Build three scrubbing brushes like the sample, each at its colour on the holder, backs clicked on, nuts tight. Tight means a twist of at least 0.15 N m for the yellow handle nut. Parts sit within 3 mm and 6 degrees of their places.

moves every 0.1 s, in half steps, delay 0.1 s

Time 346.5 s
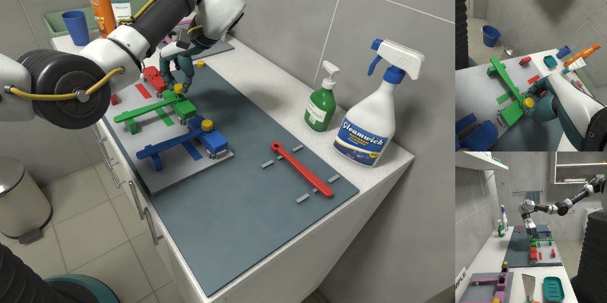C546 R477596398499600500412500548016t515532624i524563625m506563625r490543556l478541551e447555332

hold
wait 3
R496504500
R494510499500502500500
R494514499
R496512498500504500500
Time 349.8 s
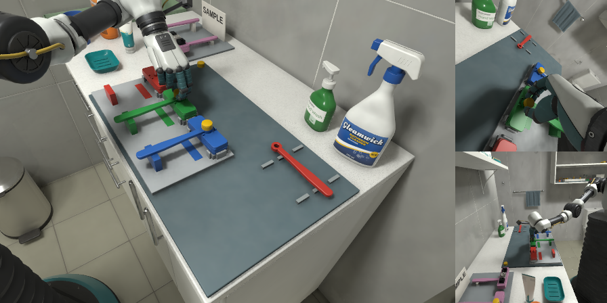C546 R476600400500600500557500418016t514532624i524562625m506563625r490543556l478541551e420549352

hold
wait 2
Rt502509498i499495499m500496499
Rt500501500i500499500m500499500
Rt500498500i500502500m500502500
Rt500496500i500504500m500504500
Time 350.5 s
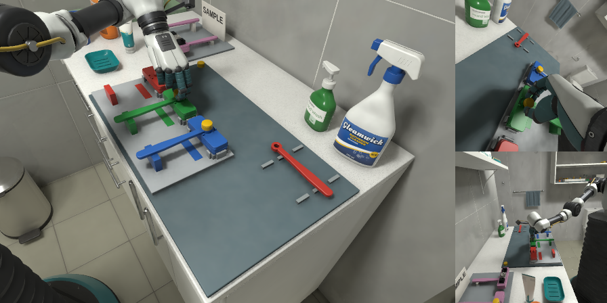C546 R476600400500600500555500416017t514531624i524563625m506564625r490543556l478541551e421548352

Ri500504500m500504500
Rt500497500
Rt500498500i500501500r500499501l500500501
Rt501498500r500498504l500499503
hold
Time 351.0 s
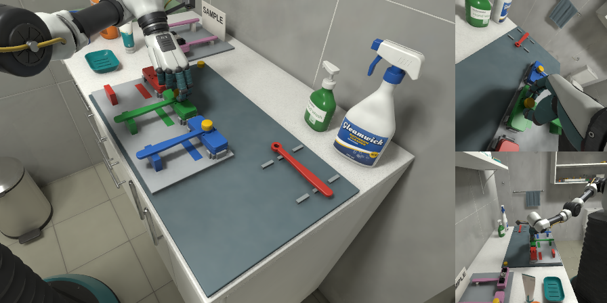C546 R476600400500600500555500416026t514527624i524567625m506568626r490543556l478541551e421548352

Ri499501500r500498507l501498506
R497494496500494500500l500500504
R497488496500478500500r500500504l500500503
R497488496500456500500r500500502l500500502
R497490496500430500500r500500502l501499502
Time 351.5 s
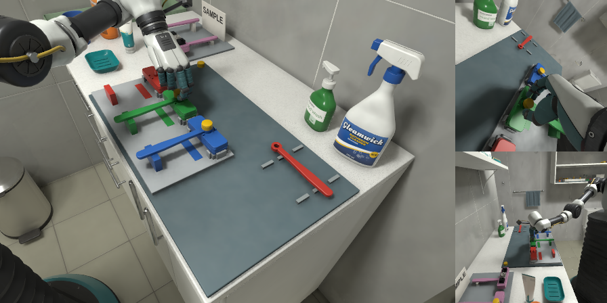C546 R476599400500600500563500423027t515526624i523568625m506568626r490540564l478540557e420551351

R495494496500414500500l501500501
R495496496500402500500l501500501
R496496498500396500500l500500501
R498496499501394498500
R498496499503392499500
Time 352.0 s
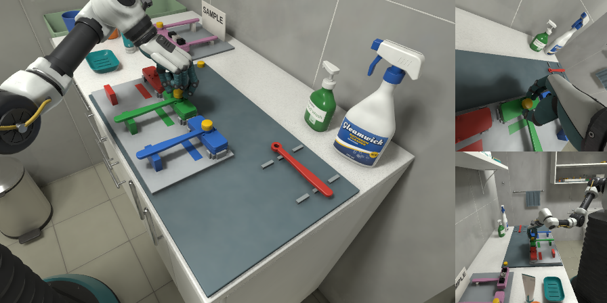C546 R476599399499600500600501493027t515526624i523568625m506568626r490540566l479539559e413572336

R499496497500390500500
R497496496500390500500
R496496498500392500500
R498496499502390501500
R498496499502390501500
